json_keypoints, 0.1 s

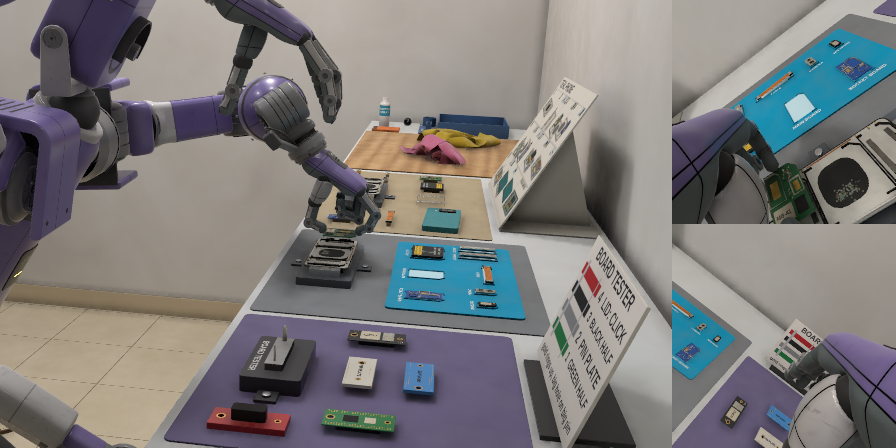R 442 -199 282, 0 0 -100, 100 0 0, 96, tips 15 -12 123, 21 106 124, 4 106 125, -13 107 122. L 506 139 40, 0 0 -100, -100 8 0, 29, tips 16 -17 107, 16 -77 107, 7 -44 67, -10 -42 59. Base. Camera 554 -1121 396, -4 97 -26, 100 6 4
{"right": {"points": [441.6, -198.9, 402.1, 383.8, -198.8, 282.0, 499.8, -198.9, 282.2], "thumb": [14.9, -12.0, 123.1], "index": [21.1, 105.6, 124.2], "middle": [3.9, 106.3, 125.3], "ring": [-12.6, 106.7, 121.6]}, "left": {"points": [506.5, 139.4, 159.6, 481.9, 141.3, 39.6, 530.7, 137.6, 39.5], "thumb": [15.9, -16.7, 107.3], "index": [16.2, -77.4, 107.4], "middle": [6.6, -44.0, 66.9], "ring": [-10.0, -41.9, 59.3]}, "base": [0.0, 0.0, 0.000]}

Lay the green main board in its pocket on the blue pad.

{"right": {"points": [441.9, -199.0, 401.9, 384.0, -198.9, 281.9, 500.0, -199.0, 282.0]}, "left": {"points": [542.5, 124.6, 167.6, 525.4, 125.9, 47.6, 559.1, 123.3, 47.5], "thumb": [15.9, -22.7, 106.3], "index": [17.0, -71.4, 106.3], "middle": [6.6, -44.4, 64.4], "ring": [-9.9, -42.3, 57.4]}}
